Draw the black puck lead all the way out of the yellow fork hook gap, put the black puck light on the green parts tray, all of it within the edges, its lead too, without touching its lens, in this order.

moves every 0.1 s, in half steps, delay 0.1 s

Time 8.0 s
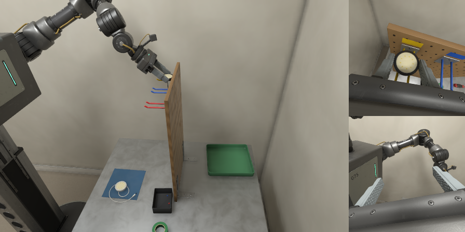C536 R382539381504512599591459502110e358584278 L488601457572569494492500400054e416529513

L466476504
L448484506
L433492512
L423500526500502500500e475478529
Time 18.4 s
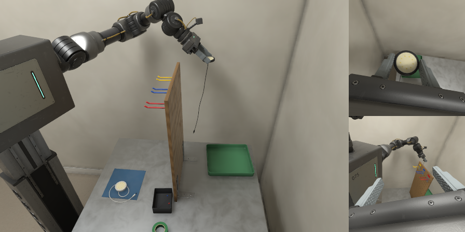C536 R400539342539512591586459469110e342584255 L534597485572568485480500402054e446570538

L493498513500498500500
R502498504500498500500 L496498509
hold
hold
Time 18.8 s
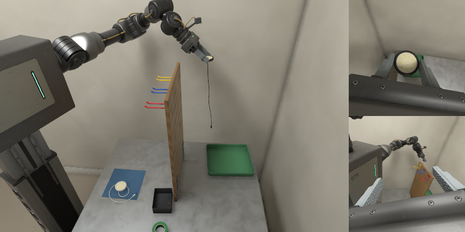C536 R400539343537512592586459470110e344584255 L532596488572568486480500402054e445571539

hold
hold
hold
hold
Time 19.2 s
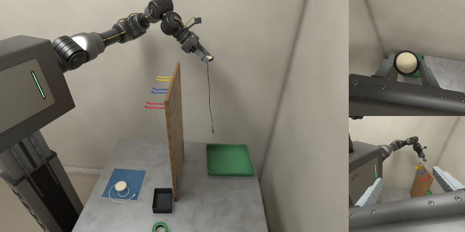C536 R401539343537512592586459470110e344584255 L533597488572568486481500402054e445571539

hold
hold
hold
hold
